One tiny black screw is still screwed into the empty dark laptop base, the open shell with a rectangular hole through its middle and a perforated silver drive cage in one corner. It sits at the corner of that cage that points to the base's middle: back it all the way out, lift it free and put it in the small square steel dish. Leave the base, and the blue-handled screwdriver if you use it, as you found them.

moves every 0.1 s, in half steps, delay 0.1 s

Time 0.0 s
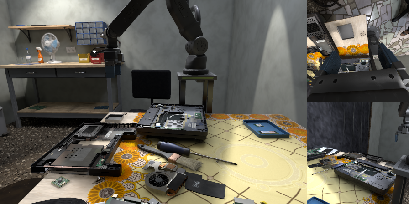C515 R455528483500600500509500600094

hold
R499504487498502499500
R499508466497502497500
R500514440495504495500
R500520419493508494500
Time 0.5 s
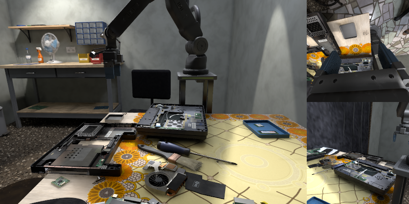C515 R455529478501600498511501599094

R504524405492508492500
R508526403492508492500
R513526402492508492500
R517524403491508489500
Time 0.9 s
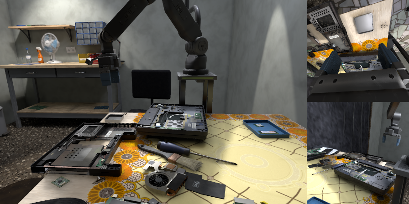C515 R456534458507600493517506598094

R522524405493506490500
R526526408493506490500
R528524414493506490500
R527520425494506490500
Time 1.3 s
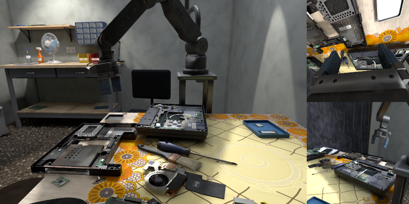C515 R462540438515598487523509597094

R522516442496504493500
R515510463497502495500
R507506481
hold
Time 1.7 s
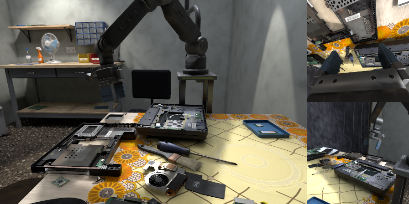C515 R466543427519597485525510596094

hold
R503500497498500499460
R517504482498504493460
R536508467496506486460
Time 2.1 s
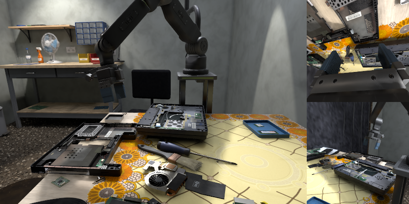C515 R467543426520597484526511596094

R561512446494510478500
R580514431491514473500
R589514425492514469460
R591510426493514467461
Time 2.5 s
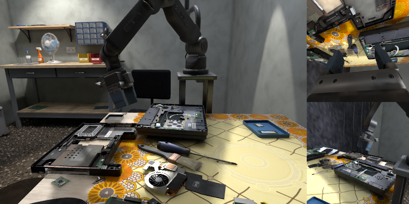C515 R481546413534591477536510593074

R593508426493512467500
R595510429493512467500
R589524435492510469500
R578538443495508474500
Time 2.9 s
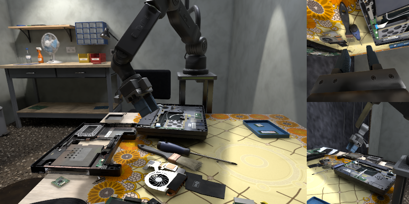C515 R502548398553579469546504589039

R554542463497506482500
R528534483498504491500
R508520494
hold
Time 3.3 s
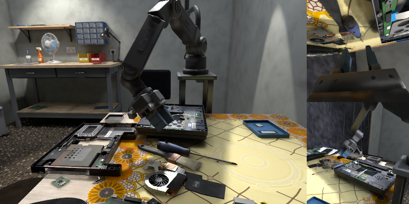C515 R512556391560572466549500587039

hold
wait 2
R502508499499496498494
R505518495500494494500
R507528490500492492500
